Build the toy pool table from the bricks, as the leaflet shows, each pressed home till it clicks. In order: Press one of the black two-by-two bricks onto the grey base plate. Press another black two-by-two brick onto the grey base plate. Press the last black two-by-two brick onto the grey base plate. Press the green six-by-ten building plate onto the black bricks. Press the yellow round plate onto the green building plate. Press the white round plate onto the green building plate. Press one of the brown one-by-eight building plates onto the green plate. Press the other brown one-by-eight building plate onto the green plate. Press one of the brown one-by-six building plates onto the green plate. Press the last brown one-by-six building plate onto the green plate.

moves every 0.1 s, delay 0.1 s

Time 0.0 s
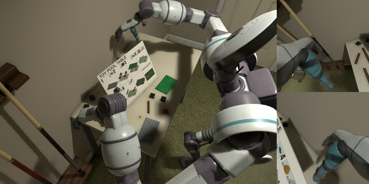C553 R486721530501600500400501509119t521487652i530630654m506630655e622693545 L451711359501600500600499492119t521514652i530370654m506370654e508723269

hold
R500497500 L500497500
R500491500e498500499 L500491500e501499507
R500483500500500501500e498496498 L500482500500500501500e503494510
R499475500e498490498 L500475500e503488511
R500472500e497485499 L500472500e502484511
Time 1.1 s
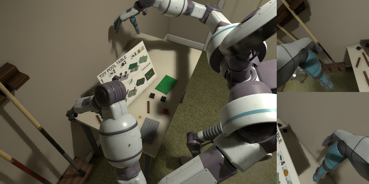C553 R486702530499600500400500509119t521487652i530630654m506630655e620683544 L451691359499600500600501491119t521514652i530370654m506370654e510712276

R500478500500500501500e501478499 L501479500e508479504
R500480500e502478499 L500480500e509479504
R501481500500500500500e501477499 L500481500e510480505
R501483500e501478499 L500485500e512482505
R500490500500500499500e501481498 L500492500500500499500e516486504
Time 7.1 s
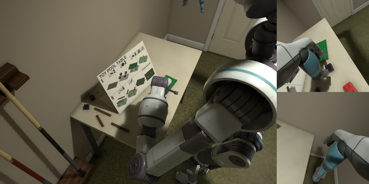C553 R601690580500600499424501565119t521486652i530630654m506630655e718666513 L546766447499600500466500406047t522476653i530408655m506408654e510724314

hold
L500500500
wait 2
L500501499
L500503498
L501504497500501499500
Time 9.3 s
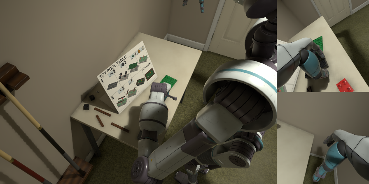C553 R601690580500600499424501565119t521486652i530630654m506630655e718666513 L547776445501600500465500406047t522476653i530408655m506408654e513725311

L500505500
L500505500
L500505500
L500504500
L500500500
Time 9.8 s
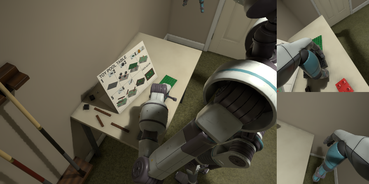C553 R601690580500600499424501565119t521486652i530630654m506630655e718666513 L547778445500600500465500406048t522476653i530408655m506408654e513726311

Lt500499500
hold
hold
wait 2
L499497500
L499495500t500498500i500502500m500501500
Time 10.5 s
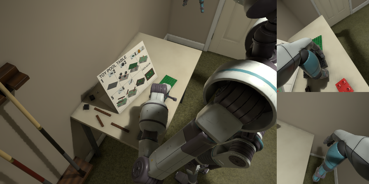C553 R601690580500600499424501565119t521486652i530630654m506630655e718666513 L547778445500600500465500406047t522476653i530408655m506408654e513726311

L499496501t500495500i500505500m500505500
Li500505500
Lt500496500i500505500m500505500
Lt500496500i500505500m500505500
Li500505500m500505500
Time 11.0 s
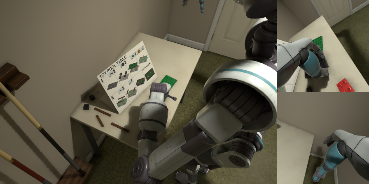C553 R601690580500600499424501565119t521486652i530630654m506630655e718666513 L547776445500600500465500406037t522471653i530413655m506413654e513726311

Lt500496500i500505500m500505500
Lt500496500i500505500m500505500
Lt500501500i500506500m500505500
Lt500495499i500504499m500501500
Lt501483496i500509497m500503498
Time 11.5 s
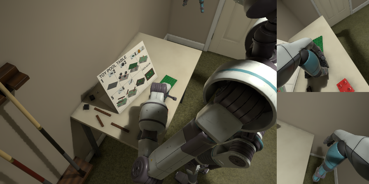C553 R601690580500600499424501565119t521486652i530630654m506630655e718666513 L547776445500600500465500406029t522469654i530419655m506420655e513726311

Lt502472492i500514495m500505497
Lt503471491i500516494m500508496
L500498500t503472491i499518494m500510497
L500487500i499519494
L498473498
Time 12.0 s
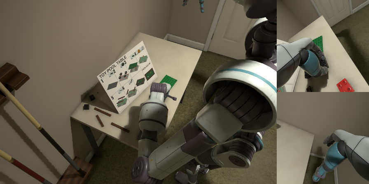C553 R601690580500600499424501565119t521486652i530630654m506630655e718666513 L547776445501600500465500406026t521466653i530420654m506419654e513726311

L493463490
L486463480499501500500
L477473468
L471484459
L468493454500501500500
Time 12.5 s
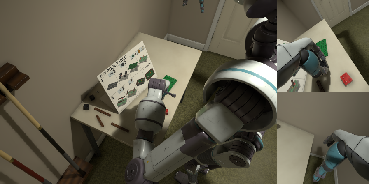C553 R601690581500600499424501565119t521486652i530630654m506630655e718666513 L541760437500600500464500407026t521466653i529420655m505420654e506717304

L468497454
L468500454499501500500
L468503454
L468507456
L471512459500501500500
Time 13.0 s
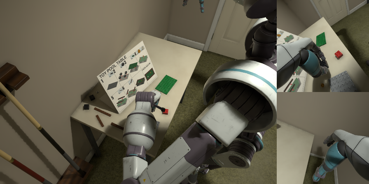C553 R601690580500600499424501565119t521486652i530630654m506630655e718666513 L525758413500600500463500407026t521466653i529420655m505420654e500695279

L481518473500501500500
L492522488
L499515499
L500506501
hold
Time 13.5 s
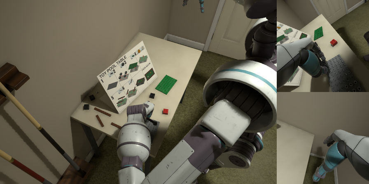C553 R601690580500600499424501565119t521486652i530630654m506630655e718666513 L517766401500600500462500407026t522466653i529420655m505420655e501685269

hold
hold
hold
hold
L500501500
L500504500
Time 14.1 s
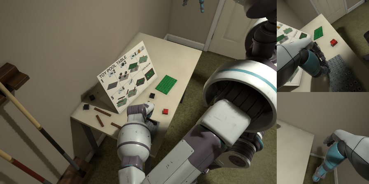C553 R601690580500600499424501565119t521486652i530630654m506630655e718666513 L517767401500600500462500407026t522466653i529420655m505420655e501686269

L500506500
L500506501
L500506501
L500506500
L500506500
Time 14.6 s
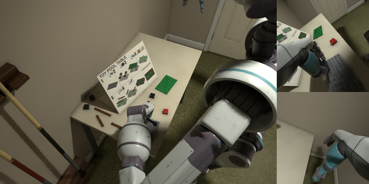C553 R601690580500600499424501565119t521486652i530630654m506630655e718666513 L517769402500600500462500407026t522466653i529420655m505420655e501687270

L500506500
L500506500
L500506500
L500505501500501500500
L500504501
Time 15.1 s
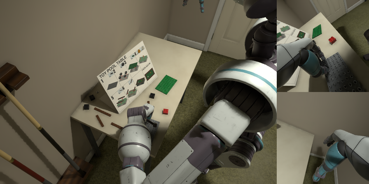C553 R601690580500600499424501565119t521486652i530630654m506630655e718666513 L517772402500600500462500407026t522466653i529420655m505420655e502688270

L500503500
L500503500
L500503500
L500500500
hold
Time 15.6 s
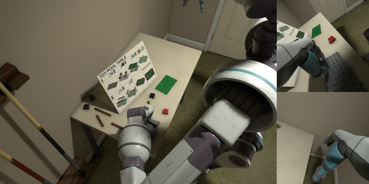C553 R601690580500600499424501565119t521486652i530630654m506630655e718666513 L517774402500600500462500408026t522466653i529420655m505420654e502689271

hold
hold
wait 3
L500503500
L500506500
L499508500499500499500
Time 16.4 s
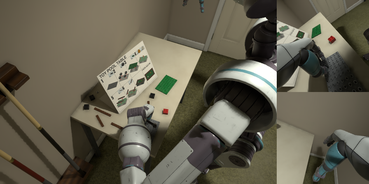C553 R601690580500600499424501565119t521486652i530630654m506630655e718666513 L517774402500600500462500408026t522466653i529420655m505420654e502689271

L499509500i500518494m501510496
hold
L500507499
L500508499
hold
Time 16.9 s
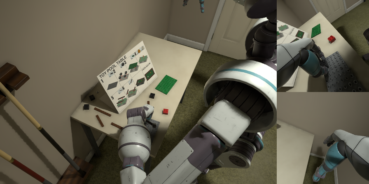C553 R601690580500600499424501565119t521486652i530630654m506630655e718666513 L517775402501600499462500408025t522466653i530421654m506421654e502690271

L500508499
L500509499
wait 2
L500500500500500500500
L500499499t501478494i500513496m500506498
Lt500493498i500505499m500502499
Lt500501500i499500500m500500499
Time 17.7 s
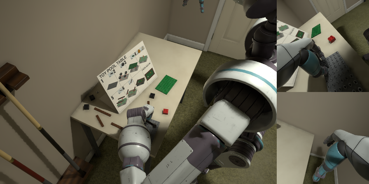C553 R601690581500600499424501565119t521486652i530630654m506630655e718666513 L517775402501600500462500408026t522467653i530421654m506420654e502690271

Li500499500
Lm500499500
Lt501500500i500499500
Lt500502500i500497500m500497500
Lt500504500i500495500m500495500
Li500496500m500496500
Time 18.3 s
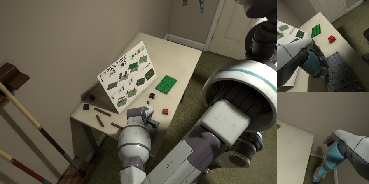C553 R601690580500600499424501565119t521486652i530630654m506630655e718666513 L517775402501600500462500408032t522470653i530418655m506418654e502690271

Lt500501500i500497500
L500498500i500498500m500498501
L500489500t500501500i500497500m500496501
L500478503i500497500
L502472513500499500500
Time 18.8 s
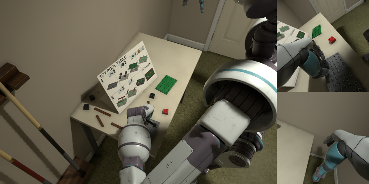C553 R601690580500600499424501565119t521486652i530630654m506630655e718666513 L517771402501600500462500408040t522473653i530413655m506412654e502689271

L505472526500498500500
L507480539499497500500
L509488547499497500500
L510495550500497500500
L510497550501497500500
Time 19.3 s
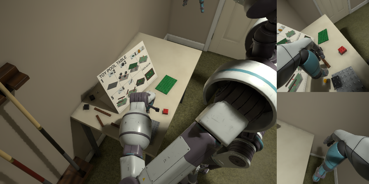C553 R601690580501600499424501565119t521486652i530630654m506630655e718666514 L520761419500600499465499406042t522473653i530411655m506411655e500698282

L509500550
L509501550500498501500
L509504550500497501500
L510508546501497500500
L507516531501498500500
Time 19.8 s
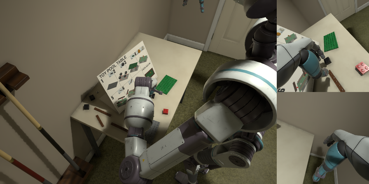C553 R601690580501600499424501565119t521486652i530630654m506630655e718666514 L524762446501600499470499405042t522473653i530411655m506411655e501715308

L503520514
L501516502
hold
hold
hold
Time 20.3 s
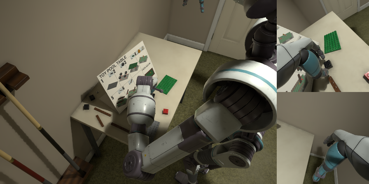C553 R601690580500600499424501565119t521486652i530630654m506630655e718666513 L526768451500600499471500404042t522473653i530411655m506411655e504720316

hold
L501502501
L503503501
L504504500
L504504500
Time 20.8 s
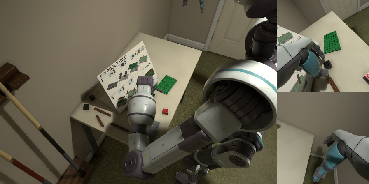C553 R601690580500600499424501565119t521486652i530630654m506630655e718666513 L526769452500600500471500404042t522473653i530411655m506411655e505720316

L504505501500501501500
L504505501
L503504501
L501505500
L500505500
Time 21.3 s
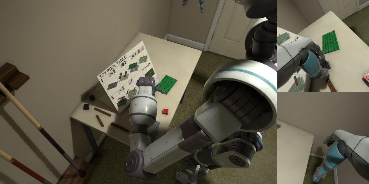C553 R601690580500600499424501565119t521486652i530630654m506630655e718666513 L528771452499600500470499405042t522473653i530411655m506411655e506721316

L500505499
L500505500
L500505500
L500505500
L500505500
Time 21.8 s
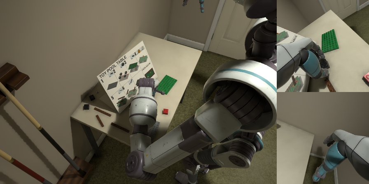C553 R601690580500600499424501565119t521486652i530630654m506630655e718666513 L528774452500600500470499405042t522473653i530411655m506411655e507722316

L500505500
L500505500
L500505500
L500505500
L500504500
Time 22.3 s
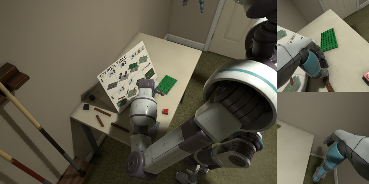C553 R601690580500600499424501565119t521486652i530630654m506630655e718666513 L528777452500600500470499405042t522473653i530411655m506411655e507723316

L500504500
L500505500
L500505500
L500500500
Lt500499500
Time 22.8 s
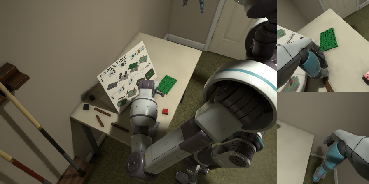C553 R601690580500600499424501565119t521486652i530630654m506630655e718666513 L528778452499600499470499405042t521474653i530411654m506411655e508723316

hold
hold
hold
hold
L499497500
L499495500t500498500i500501500m500502500
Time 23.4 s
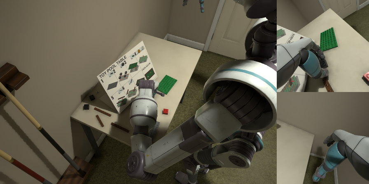C553 R601690580500600499424501565119t521486652i530630654m506630655e718666513 L528778452500600500470499405042t522473653i530411654m506411655e508723316

Lt500495500i500505500m500505500
Lm500505500
L500500499t500496500i500505500m500505500
Lt500496500i500505500m500505500
Li500505500m500505500
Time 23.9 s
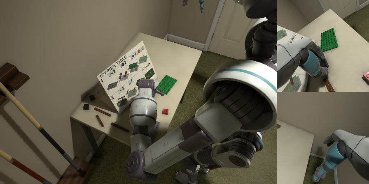C553 R601690580500600499424501565119t521486652i530630654m506630655e718666513 L528776452499600500470499405031t522468653i530416655m506417655e507723316

Lt499501500i500505500m500506500
Lt500491498i500505499m500503499
Lt501479494i500511496m500505497
Lt503470490i500515494m500507496
Lt503472491
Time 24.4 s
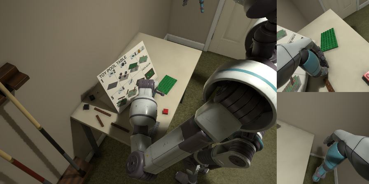C553 R601690580500600499424501565119t521486652i530630654m506630655e718666513 L528776452500600500470499405027t521466653i530420654m506419654e507722316

L500498500t503473492i500517495m501510497
L500488500
L500477499
L501467492501501500500
L501464481
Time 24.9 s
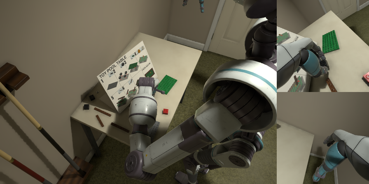C553 R601690581500600499424501565119t521486652i530630654m506630655e718666513 L528770451499600500470500405026t522465653i531419654m506419655e506721316

L501470467500502499500
L502482456
L503492450499503499500
L503496448500503500500
L503499448
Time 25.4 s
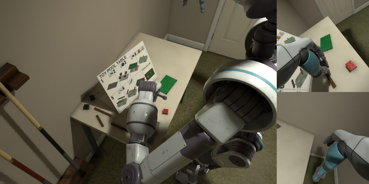C553 R601690580500600499424501565119t521486652i530630654m506630655e718666513 L529759432500600500467500406026t522465653i531419654m506419655e502711299

L503501448499502499500
L503502449499503499500
L503505449
L503511452500502500500
L502517458500502500500
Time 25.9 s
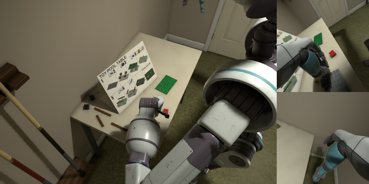C553 R601690580500600499424501565119t521486652i530630654m506630655e718666513 L531760405500600501463501407026t522465653i531420654m506419655e503692273

L501521475
L500521491
L500514500
hold
hold
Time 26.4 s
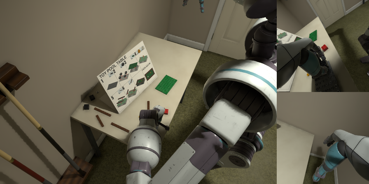C553 R601690581500600499424501565119t521486652i530630654m506630655e718666513 L532768396500600501462501408026t522465653i531420654m506419655e505685265

hold
hold
L500503500
L500505499
L500506499t504473492m500511496
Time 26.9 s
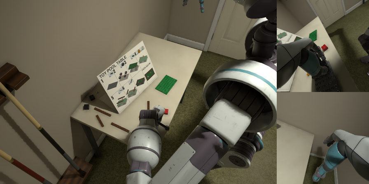C553 R601690580500600499424501565119t521486652i530630654m506630655e718666513 L532769396500600501462501408026t522465653i531420654m506419655e505685265

L499505499
L499505499
L500505499
L500506499
L499506498
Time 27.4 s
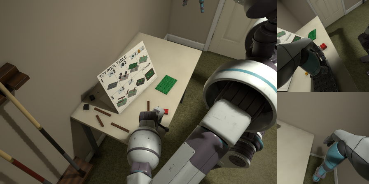C553 R601690580500600499424501565119t521486652i530630654m506630655e718666513 L532772395500600501462501408026t523465653i531419654m506419655e505686265

L499505499
L500504499
L501503500
L500503500
L500504500
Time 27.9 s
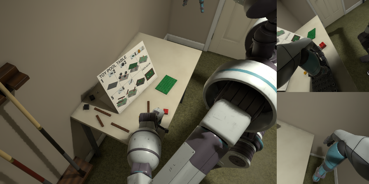C553 R601690580500600499424501565119t521486652i530630654m506630655e718666513 L531774395500600501462501407026t523465653i531419654m506420655e506686265

L500500500
hold
hold
hold
hold
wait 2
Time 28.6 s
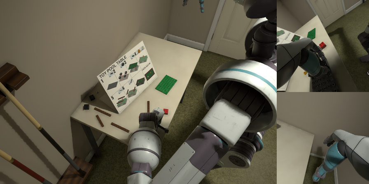C553 R601690580500600499424501565119t521486652i530630654m506630655e718666513 L531774395500600501462501408026t523465653i531419654m506420655e506687265

L500501500500502500500
L499501500500503500500
hold
hold
L500501500
hold
